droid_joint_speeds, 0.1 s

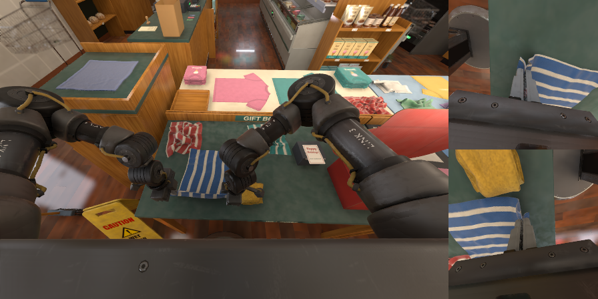R joints 86 -2 -117 123 -66 -25 124, 327 -25 893, 8 10 -99, -100 5 -7, 2. L joints 86 34 -121 135 -60 -29 91, 342 209 892, 6 -11 -99, 100 -5 7, 2. Torso joints 817. Base. Head 0 54. Camera 123 0 1503, 58 0 -81, 0 -100 0

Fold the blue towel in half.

[0.16, 0.20, 0.12, -0.18, 0.06, 0.28, -0.36, 0.97, 0.22, 0.02, 0.13, -0.26, 0.00, 0.43, -0.20, 0.97, -0.010, 0.000, 0.000, 0.00, 0.00, 0.00]
